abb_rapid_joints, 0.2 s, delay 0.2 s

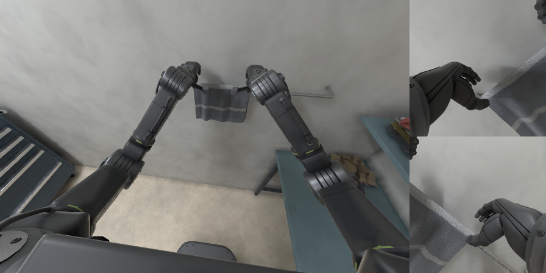R joints 52 19 -39 100 2 -73 42, 667 -93 1294, 55 1 -83, 83 2 55, 43, tips 12 11 105, 18 67 105, 3 67 105, -10 68 102, -23 70 92. L joints 45 14 -28 101 2 -69 30, 670 108 1294, 57 -3 -82, -82 5 -57, 43, tips 12 -12 104, 18 -67 105, 3 -67 105, -11 -68 102, -23 -70 92. Torso joints 940. Base. Head 7 50. Camera 131 9 1605, 63 8 -77, 12 -99 0
T_ROB_R: MoveAbsJ [51.8,18.7,-39.4,100.4,2.4,-73.3,41.7], vmax, fine, tool0;
T_ROB_R: g_MoveTo 43.4;
T_ROB_R: Set_thumb [12.5,11.3,104.6];
T_ROB_R: Set_index [17.9,67.2,105.2];
T_ROB_R: Set_middle [2.9,67.5,105.3];
T_ROB_R: Set_ring [-10.4,67.6,102.3];
T_ROB_R: Set_little [-23.3,69.8,91.8];
T_ROB_L: MoveAbsJ [45.3,14.3,-28.4,101.2,1.7,-69.3,29.6], vmax, fine, tool0;
T_ROB_L: g_MoveTo 43.2;
T_ROB_L: Set_thumb [12.3,-11.6,104.5];
T_ROB_L: Set_index [17.7,-67.4,105.2];
T_ROB_L: Set_middle [3.5,-67.4,105.2];
T_ROB_L: Set_ring [-10.9,-67.5,101.8];
T_ROB_L: Set_little [-23.4,-69.9,92.2];
Set_torso [940.3];
Set_base [0.0,0.0,0.0];
Set_head [7.0,50.4];

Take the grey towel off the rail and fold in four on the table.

T_ROB_R: MoveAbsJ [54.9,16.2,-39.5,90.8,8.5,-74.7,38.7], vmax, fine, tool0;
T_ROB_R: g_MoveTo 43.3;
T_ROB_R: Set_thumb [12.1,11.3,104.6];
T_ROB_R: Set_index [17.9,67.4,105.2];
T_ROB_R: Set_middle [3.0,66.8,105.3];
T_ROB_R: Set_ring [-10.4,67.8,102.4];
T_ROB_R: Set_little [-23.2,69.2,91.8];
T_ROB_L: MoveAbsJ [47.3,12.5,-29.0,93.5,3.4,-69.6,28.6], vmax, fine, tool0;
T_ROB_L: g_MoveTo 43.5;
T_ROB_L: Set_thumb [12.4,-11.4,104.5];
T_ROB_L: Set_index [17.7,-67.1,105.3];
T_ROB_L: Set_middle [3.5,-66.9,105.2];
T_ROB_L: Set_ring [-10.9,-67.7,101.9];
T_ROB_L: Set_little [-23.3,-69.9,92.2];
